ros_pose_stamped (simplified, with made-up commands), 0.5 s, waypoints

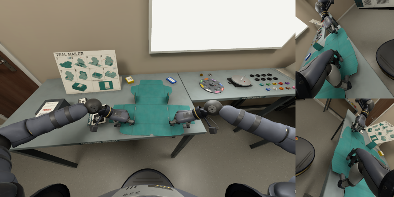R 400 -181 858, 1 8 -100, 11 99 8, 33, tips 17 13 108, 16 78 108, 6 43 74, -10 40 66, -21 39 60. L 406 133 858, 1 -8 -100, -7 99 -8, 32, tips 16 -13 108, 16 -78 108, 6 -43 74, -10 -40 66, -21 -39 60. Base. Head 0 48. Camera 129 0 1410, 67 0 -74, 0 -100 0
right_pose: {position: {x: 0.3998, y: -0.1810, z: 0.8575}, orientation: {x: 0.053, y: 0.998, z: 0.042, w: 0.003}}
right_gripper: {position: 0.0326}
right_thumb: {thumb_x: 0.0165, thumb_y: 0.0129, thumb_z: 0.1080}
right_index: {index_x: 0.0159, index_y: 0.0777, index_z: 0.1077}
right_middle: {middle_x: 0.0059, middle_y: 0.0433, middle_z: 0.0744}
right_ring: {ring_x: -0.0099, ring_y: 0.0400, ring_z: 0.0662}
right_little: {little_x: -0.0211, little_y: 0.0392, little_z: 0.0596}
left_pose: {position: {x: 0.4060, y: 0.1328, z: 0.8576}, orientation: {x: -0.033, y: 0.999, z: -0.042, w: 0.003}}
left_gripper: {position: 0.0324}
left_thumb: {thumb_x: 0.0157, thumb_y: -0.0131, thumb_z: 0.1082}
left_index: {index_x: 0.0159, index_y: -0.0776, index_z: 0.1077}
left_middle: {middle_x: 0.0061, middle_y: -0.0434, middle_z: 0.0743}
left_ring: {ring_x: -0.0097, ring_y: -0.0402, ring_z: 0.0660}
left_little: {little_x: -0.0214, little_y: -0.0391, little_z: 0.0596}
base: {forward: 0.0000, left: 0.0000, turn_left: 0.000}
head: {pan: -0.002, tilt: 0.836}

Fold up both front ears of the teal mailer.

right_pose: {position: {x: 0.3992, y: -0.1457, z: 0.8958}, orientation: {x: 0.053, y: 0.998, z: 0.045, w: 0.002}}
right_gripper: {position: 0.0217}
right_thumb: {thumb_x: 0.0156, thumb_y: 0.0192, thumb_z: 0.1058}
right_index: {index_x: 0.0155, index_y: 0.0777, index_z: 0.1076}
right_ring: {ring_x: -0.0100, ring_y: 0.0400, ring_z: 0.0657}
right_little: {little_x: -0.0208, little_y: 0.0389, little_z: 0.0603}
left_pose: {position: {x: 0.4046, y: 0.0972, z: 0.8958}, orientation: {x: -0.033, y: 0.998, z: -0.045, w: 0.003}}
left_gripper: {position: 0.0200}
left_thumb: {thumb_x: 0.0159, thumb_y: -0.0193, thumb_z: 0.1051}
left_index: {index_x: 0.0157, index_y: -0.0774, index_z: 0.1071}
left_middle: {middle_x: 0.0061, middle_y: -0.0435, middle_z: 0.0747}
left_ring: {ring_x: -0.0097, ring_y: -0.0402, ring_z: 0.0661}
left_little: {little_x: -0.0211, little_y: -0.0393, little_z: 0.0596}
